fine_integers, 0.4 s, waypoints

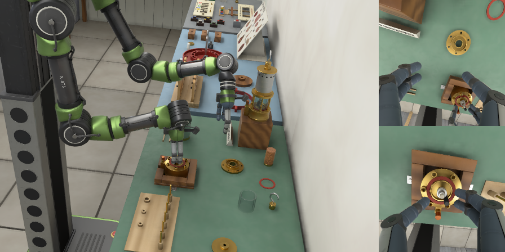R 439 -61 942, 4 -3 -100, 23 -97 3, 44, tips 0 -31 145, 12 31 147, -12 29 146. L 609 79 1022, 0 0 -100, 19 -98 0, 74, tips 0 46 145, 12 -45 147, -12 -45 146. Base. Camera 532 -1344 1901, -3 84 -54, 99 9 8
43915,-6127,94219,30901,3604,558,4432,0,-3099,14535,1152,3146,14694,-1151,2938,14637,60925,7941,102174,31242,3039,7,7425,0,4634,14548,1151,-4507,14669,-1151,-4495,14621,0,0,0

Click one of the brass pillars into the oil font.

43841,-6148,96310,30894,3602,528,4904,0,-3341,14581,1151,3237,14702,-1152,3226,14634,60933,7945,102173,31242,3039,6,7493,0,4681,14542,1152,-4521,14622,-1151,-4533,14622,5,4,0
